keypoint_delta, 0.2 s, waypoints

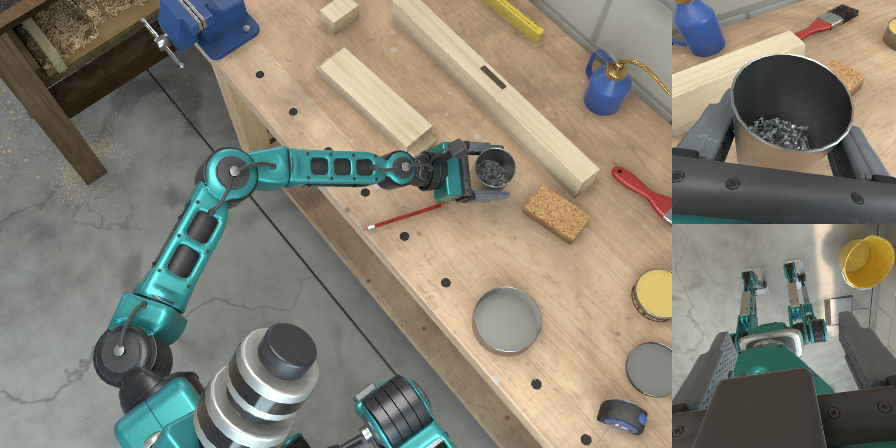R 12 1040 143, 0 100 0, 61 0 -79, 94. L 215 1257 639, 90 40 16, 6 23 -97, 75. Camera 1364, -6 92 40, 100 6 0

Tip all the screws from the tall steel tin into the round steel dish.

R500500500 L506492478493506496513494473
